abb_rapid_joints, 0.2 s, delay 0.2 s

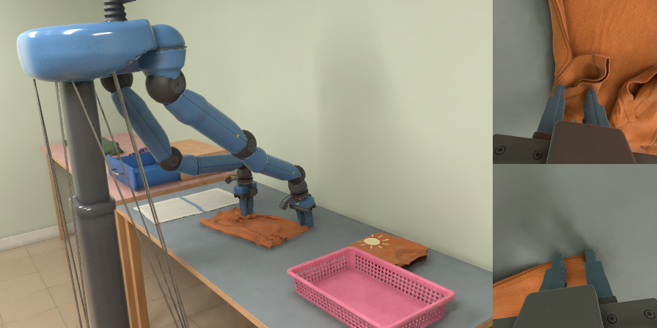R joints -12 45 19 0 -49 0, 675 -87 18, 26 6 -96, 21 -98 0, 27. L joints -6 21 65 0 -85 -72, 554 164 26, 0 0 -100, -98 -21 0, 26. Torso joints 774. Base. Camera -482 -1525 759, 51 82 -25, 84 -54 -6
T_ROB_R: MoveAbsJ [-12.1,44.7,19.2,0.1,-48.7,0.2], vmax, fine, tool0;
T_ROB_R: g_MoveTo 26.7;
T_ROB_L: MoveAbsJ [-6.2,20.8,64.5,0.1,-85.2,-71.8], vmax, fine, tool0;
T_ROB_L: g_MoveTo 26.5;
Set_torso [773.6];
Set_base [0.0,0.0,0.0];

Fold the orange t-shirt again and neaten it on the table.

T_ROB_R: MoveAbsJ [-12.1,46.8,14.1,0.2,-45.8,0.2], vmax, fine, tool0;
T_ROB_L: MoveAbsJ [-6.3,21.1,63.0,0.1,-84.0,-71.8], vmax, fine, tool0;
Set_base [0.0,0.2,0.0];
